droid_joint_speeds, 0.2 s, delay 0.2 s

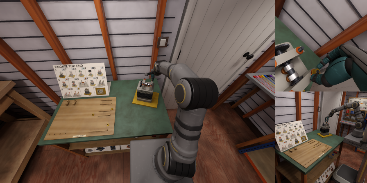R joints 11 21 13 96 -11 26 9, 581 4 228, -1 0 -100, 100 -3 -1, 7, tips 13 26 105, 13 54 106, 6 38 59. Torso joints 577. Base. Camera 17 154 746, 65 -4 -76, -6 -100 0

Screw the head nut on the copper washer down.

[0.00, 0.00, 0.00, 0.00, 0.00, 0.00, 0.00, 1.00, -0.002, 0.020, 0.001, 0.008, -0.021, 0.001, 0.000, 0.000, 0.000, 0.000, 0.000, 0.000, 0.00]
